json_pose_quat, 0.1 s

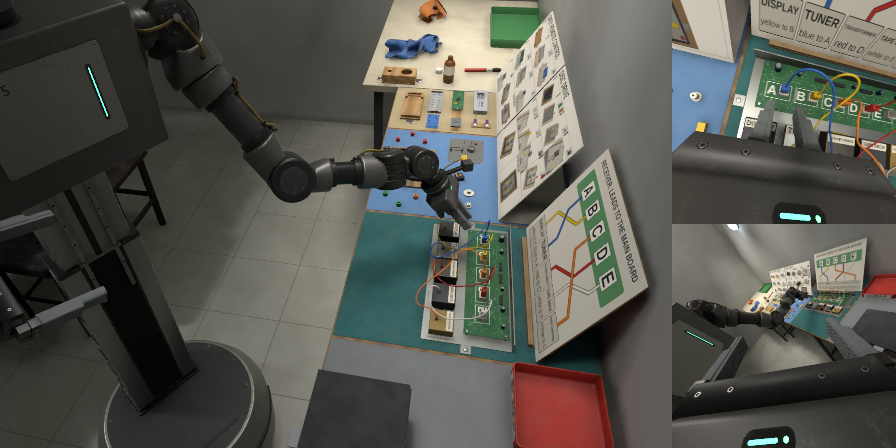R 464 -131 1359, -6 96 -26, 92 -5 -39, 110. L 526 693 894, 52 33 -79, 53 -85 0, 27. Base. Camera 989 -196 1779, -53 51 -68, 72 70 -5
{"right": {"position": [0.464, -0.131, 1.359], "rotation": [0.519, -0.652, -0.452, -0.318], "gripper": 0.110}, "left": {"position": [0.526, 0.693, 0.894], "rotation": [0.090, -0.909, -0.260, -0.313], "gripper": 0.027}, "base": [0.000, 0.000, 0.000]}

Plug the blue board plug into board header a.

{"left": {"position": [0.497, 0.674, 0.927], "rotation": [0.086, -0.914, -0.261, -0.298]}}
